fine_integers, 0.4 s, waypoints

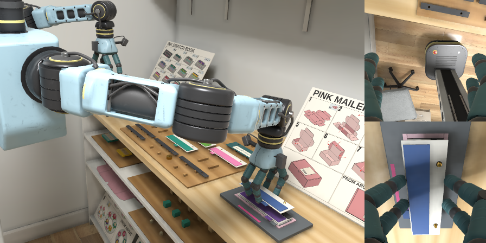R 484 -435 56, 0 0 -100, 99 -16 0, 45, tips 19 -30 131, 19 30 131, -19 30 131, -19 -30 131. L 416 222 237, 0 0 -100, 0 -100 0, 112, tips 19 66 131, 19 -66 131, -19 -66 131, -19 66 131. Base. Camera -190 -854 538, 63 69 -36, 75 -66 4
48432,-43465,5646,-23948,-20306,35,4461,1859,-3045,13092,1857,3036,13066,-1857,3037,13114,-1857,-3039,13097,41556,22242,23705,-31413,-10,32,11170,1857,6610,13104,1857,-6607,13105,-1857,-6607,13104,-1857,6614,13101,0,0,0

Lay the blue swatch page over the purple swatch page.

48451,-43442,3155,-23948,-20311,39,2983,1859,-2797,13021,1857,2608,12995,-1857,2632,12990,-1857,-2645,13041,41549,22228,23709,-31423,-10,54,11170,1857,6610,13104,1857,-6607,13105,-1857,-6607,13105,-1857,6614,13101,1,-1,-1
